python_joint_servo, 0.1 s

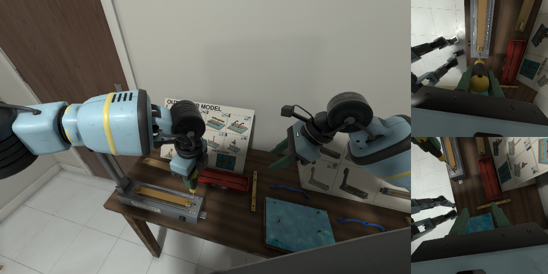R joints 42 59 -18 125 -95 91 -15, 391 -275 271, 22 41 -88, 88 -47 1, 50. L joints 105 9 -99 95 -85 81 140, 397 -30 228, -1 -1 -100, 81 -59 0, 33. Torso joints 508. Base. Head -10 41. Camera 108 -15 642, 74 -14 -66, -18 -98 0
right.servo_j([0.730, 1.037, -0.317, 2.183, -1.663, 1.597, -0.264])
right.gripper.move(0.050)
left.servo_j([1.836, 0.154, -1.720, 1.661, -1.484, 1.419, 2.437])
left.gripper.move(0.033)
torso.move(0.508)
base.move(0.000, 0.000, 0.000)
head.move(-0.182, 0.715)

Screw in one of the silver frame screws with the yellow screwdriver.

right.servo_j([0.731, 1.036, -0.318, 2.181, -1.663, 1.597, -0.264])
right.gripper.move(0.060)
left.servo_j([1.825, 0.157, -1.720, 1.662, -1.493, 1.420, 2.254])
left.gripper.move(0.000)
head.move(-0.183, 0.714)
